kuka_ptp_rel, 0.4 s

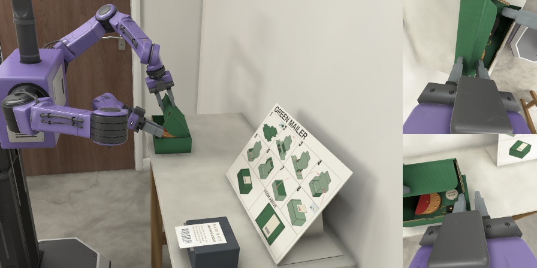R joints 97 36 72 137 -114 -122 144, 473 -86 977, 89 -9 -45, -4 -99 11, 24. L joints 128 22 65 101 -51 -84 10, 512 38 1028, 31 1 -95, -95 -4 -31, 33. Torso joints 715. Base. Camera 383 -1321 1606, 17 87 -46, 98 -17 6

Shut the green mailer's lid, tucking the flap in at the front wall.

R: PTP_REL {A1 4.45, A2 8.25, A3 5.42, A4 -1.09, A5 12.96, A6 13.20, A7 -24.72}
R: GRIP(29.1)
L: PTP_REL {A1 0.15, A2 0.09, A3 0.11, A4 -0.10, A5 0.29, A6 -0.23, A7 -0.12}
L: GRIP(32.4)
SET_torso({t1 -2.2})
